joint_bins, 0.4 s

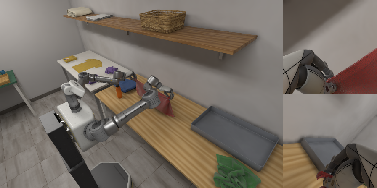R joints 99 36 -98 80 66 -99 124, 791 -194 251, 10 -19 -98, 45 -87 21, 3, tips 18 44 134, 26 63 136, 6 63 136, -11 56 132. L joints 67 72 -74 102 22 -37 79, 798 315 250, 47 -6 -88, -87 10 -48, 0, tips 18 -46 133, 24 -61 134, 5 -54 136, -11 -52 131. Torso joints 693. Base. Camera -89 -928 1131, 49 64 -58, 75 -66 -9

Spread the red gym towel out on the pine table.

120 137 129 160 124 120 152 0 128 128 128 128 128 128 128 128 128 128 128 128 104 135 137 148 102 122 144 0 128 128 128 128 128 128 128 128 128 128 128 128 128 128 128 128
